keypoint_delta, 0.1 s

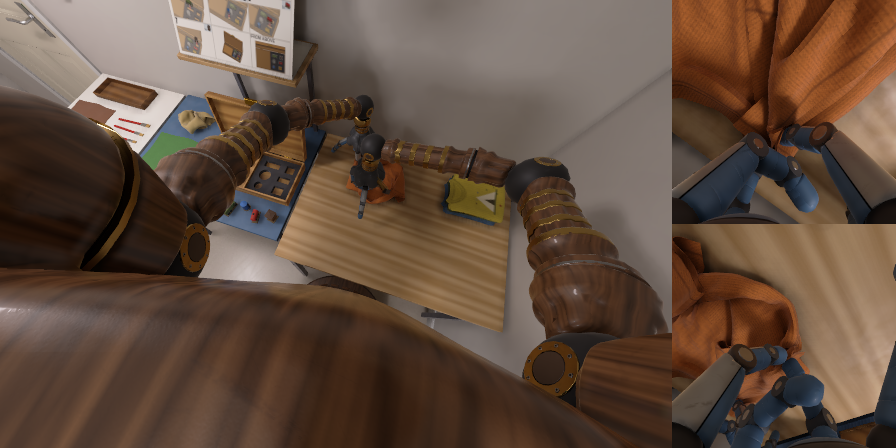R 124 855 502, 2 100 8, -99 1 17, 1, tips 0 -9 178, 140 0 161, -1 12 179, 26 0 113. L 120 910 696, 7 100 -6, -32 -3 -95, 14, tips 0 2 174, -26 0 114, 0 -32 179, -141 0 161. Base. Head 18 69. Camera 933, 0 93 36, 100 0 0

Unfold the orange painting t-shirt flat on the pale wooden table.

R500500500495500501504500499t500506497i500500500m500493497r500500501 L501502503500498499497499490t500500500i500500500m500500500r500500500 B500500500 E500500
